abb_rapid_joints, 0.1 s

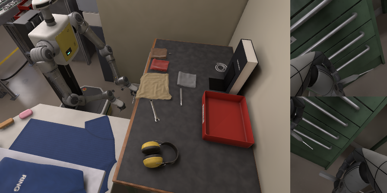R joints 14 16 -66 67 -22 -52 96, 498 -95 406, 0 3 -100, 98 -19 0, 0, tips 17 37 122, 20 60 123, 7 48 69, -11 46 62. L joints 29 15 -78 49 -11 -35 96, 589 99 396, 0 -2 -100, -100 0 0, 0, tips 18 -40 123, 19 -61 124, 7 -48 69, -11 -47 60. Torso joints 640. Base. Camera 924 -1001 1820, -12 61 -78, 98 18 -1
T_ROB_R: MoveAbsJ [14.4,16.3,-66.4,66.6,-22.1,-51.7,96.0], vmax, fine, tool0;
T_ROB_R: g_MoveTo 0.0;
T_ROB_R: Set_thumb [17.5,37.4,122.2];
T_ROB_R: Set_index [19.5,59.6,123.4];
T_ROB_R: Set_middle [7.1,47.6,69.1];
T_ROB_R: Set_ring [-10.7,45.8,62.2];
T_ROB_L: MoveAbsJ [29.2,15.3,-78.2,49.2,-10.9,-35.3,96.2], vmax, fine, tool0;
T_ROB_L: g_MoveTo 0.0;
T_ROB_L: Set_thumb [17.8,-39.7,122.6];
T_ROB_L: Set_index [18.9,-61.3,124.1];
T_ROB_L: Set_middle [7.2,-48.5,68.7];
T_ROB_L: Set_ring [-11.1,-46.6,60.4];
Set_torso [640.0];
Set_base [0.0,0.0,0.0];

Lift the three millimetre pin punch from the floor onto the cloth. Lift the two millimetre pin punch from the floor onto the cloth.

T_ROB_R: MoveAbsJ [14.4,16.2,-66.4,66.3,-22.2,-51.5,96.2], vmax, fine, tool0;
T_ROB_R: Set_thumb [17.4,41.5,121.1];
T_ROB_R: Set_index [20.2,55.4,121.3];
T_ROB_R: Set_middle [7.0,47.7,69.9];
T_ROB_R: Set_ring [-10.7,45.9,62.2];
T_ROB_L: MoveAbsJ [29.2,15.2,-78.1,49.0,-11.1,-35.2,96.2], vmax, fine, tool0;
T_ROB_L: Set_thumb [16.9,-45.7,120.3];
T_ROB_L: Set_index [20.2,-56.8,121.8];
T_ROB_L: Set_middle [7.2,-48.5,68.1];
T_ROB_L: Set_ring [-11.1,-46.6,60.7];
Set_torso [646.2];
Set_base [0.1,-0.1,0.0];
